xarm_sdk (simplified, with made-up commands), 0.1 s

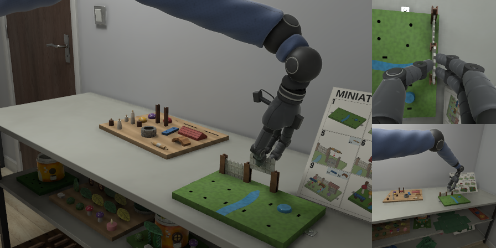R 324 -1133 100, 15 31 -94, 96 -27 7, 0, tips 0 -11 176, 15 10 178, -15 11 178. Base. Camera -589 -1388 475, 85 44 -30, 47 -88 2
arm.set_servo_cartesian([324.2, -1133.0, 99.7, 175.9, -19.6, 75.5])
arm.set_gripper_position(0)
arm.move_thumb(0.0, -11.4, 176.4)
arm.move_index(15.2, 10.2, 177.8)
arm.move_middle(-15.2, 10.6, 177.6)
base.move(0.0, 0.0, 0.0)

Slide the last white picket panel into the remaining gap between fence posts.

arm.set_servo_cartesian([324.6, -1133.2, 94.2, 175.9, -19.6, 75.5])
arm.set_gripper_position(3)
arm.move_thumb(0.0, -0.6, 171.8)
arm.move_index(15.2, 0.7, 174.0)
arm.move_middle(-15.2, 2.8, 174.2)
